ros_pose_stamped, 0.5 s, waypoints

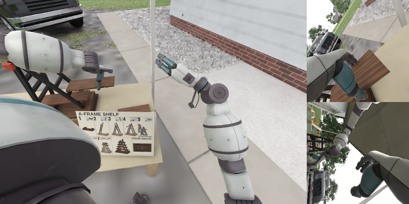R 589 256 1189, 48 88 -3, -65 38 66, 64, tips 21 16 153, 34 100 154, 9 100 154. L 467 703 954, -20 22 -95, -73 -68 0, 102, tips 22 1 153, 30 -121 155, 6 -121 154. Base. Head 34 50. Camera 160 43 1474, 53 35 -77, 55 -83 0
right_pose: {position: {x: 0.5885, y: 0.2564, z: 1.1885}, orientation: {x: -0.123, y: 0.708, z: 0.543, w: 0.434}}
right_gripper: {position: 0.0640}
right_thumb: {thumb_x: 0.0213, thumb_y: 0.0156, thumb_z: 0.1534}
right_index: {index_x: 0.0338, index_y: 0.1002, index_z: 0.1543}
right_middle: {middle_x: 0.0089, middle_y: 0.0998, middle_z: 0.1540}
left_pose: {position: {x: 0.4671, y: 0.7034, z: 0.9545}, orientation: {x: -0.907, y: 0.393, z: 0.138, w: 0.061}}
left_gripper: {position: 0.1020}
left_thumb: {thumb_x: 0.0219, thumb_y: 0.0014, thumb_z: 0.1532}
left_index: {index_x: 0.0303, index_y: -0.1210, index_z: 0.1547}
left_middle: {middle_x: 0.0062, middle_y: -0.1210, middle_z: 0.1544}
base: {forward: 0.0000, left: 0.0000, turn_left: 0.000}
head: {pan: 0.585, tilt: 0.874}

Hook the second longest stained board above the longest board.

right_pose: {position: {x: 0.5884, y: 0.2563, z: 1.1885}, orientation: {x: -0.123, y: 0.708, z: 0.543, w: 0.434}}
right_gripper: {position: 0.0642}
right_thumb: {thumb_x: 0.0213, thumb_y: 0.0152, thumb_z: 0.1529}
right_index: {index_x: 0.0337, index_y: 0.1000, index_z: 0.1543}
right_middle: {middle_x: 0.0089, middle_y: 0.0990, middle_z: 0.1540}
left_pose: {position: {x: 0.3755, y: 0.7969, z: 0.9544}, orientation: {x: -0.907, y: 0.392, z: 0.142, w: 0.064}}
left_gripper: {position: 0.0873}
left_thumb: {thumb_x: 0.0214, thumb_y: -0.0275, thumb_z: 0.1533}
left_index: {index_x: 0.0294, index_y: -0.1037, index_z: 0.1572}
left_middle: {middle_x: 0.0062, middle_y: -0.1112, middle_z: 0.1548}
base: {forward: 0.0001, left: 0.0001, turn_left: 0.000}
